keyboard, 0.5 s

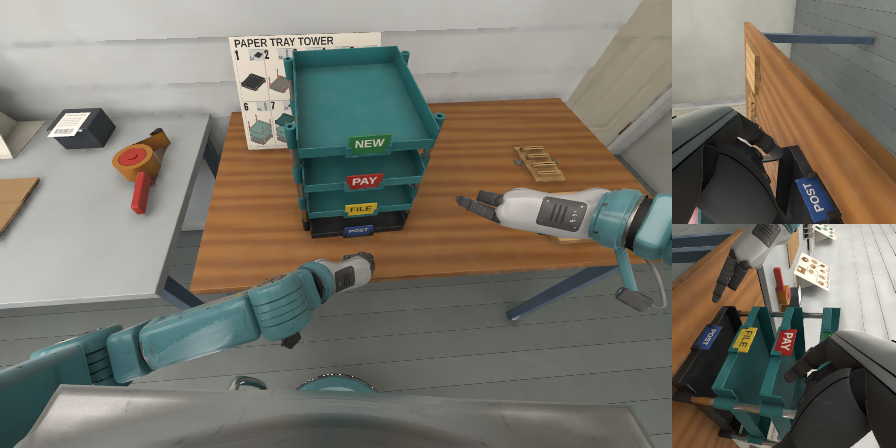R 251 342 265, 4 70 71, -98 -10 16, 58, tips 15 -3 124, 15 96 125, 6 43 74. L 18 498 246, -8 71 70, -99 1 -11, 57, tips 16 2 124, 15 -97 125, 6 -44 74. Base. Camera 590, 0 83 56, 100 0 0

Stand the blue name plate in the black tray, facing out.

esc
